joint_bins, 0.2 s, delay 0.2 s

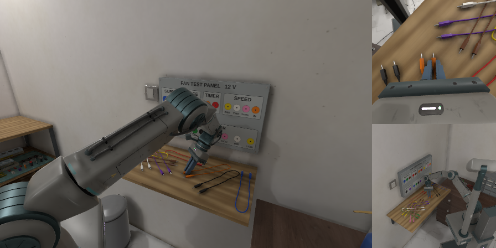R joints -10 63 30 68 -9 80 -140, 529 292 15, -51 5 -86, 10 99 0, 9. Torso joints 555. Base. Camera 213 -313 487, 42 84 -34, 90 -44 2

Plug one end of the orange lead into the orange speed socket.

130 120 130 131 130 133 129 0 128 128 128 128
